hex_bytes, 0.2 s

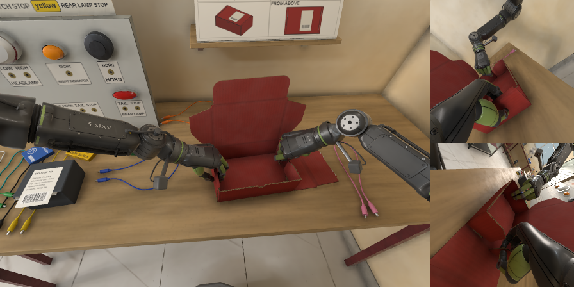R 226 515 408, -6 93 35, -99 0 -15, 0, tips 16 38 104, 19 52 106, 6 46 61, -10 43 56, -22 42 51. L -1 499 327, 25 97 5, -96 26 -14, 5, tips 16 -38 124, 23 -58 124, 6 -59 124, -10 -44 57, -22 -41 51. Base. Camera 547, 0 73 68, 100 0 0

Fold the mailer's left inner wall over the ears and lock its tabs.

800800800800800800FE880080080080080080080080080080080080080080080080180881D800800800FFF800800800800800800800800800800800800800800800800800800
